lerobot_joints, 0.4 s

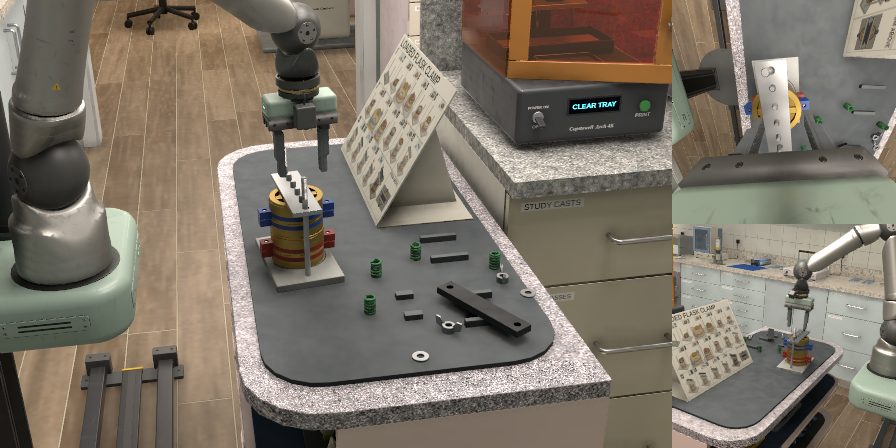R joints 50 14 64 122 -16 52 -74, 423 52 184, 0 0 -100, 99 13 0, 57. Torso joints 482. Base. Camera 283 -1300 741, 13 89 -44, 99 -15 -3
{"j1.pos": 49.7, "j2.pos": 13.8, "j3.pos": 63.9, "j4.pos": 122.3, "j5.pos": -16.0, "j6.pos": 52.3, "j7.pos": -74.0, "grip.pos": 52, "t1.pos": 481.7, "forward.pos": 0.0, "left.pos": 0.0, "turn_left.pos": 0.0}

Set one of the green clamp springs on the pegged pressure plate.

{"j1.pos": 43.5, "j2.pos": 27.0, "j3.pos": 54.4, "j4.pos": 111.9, "j5.pos": -27.0, "j6.pos": 54.6, "j7.pos": -73.7, "grip.pos": 30, "t1.pos": 481.7, "forward.pos": -0.1, "left.pos": -0.1, "turn_left.pos": 0.0}
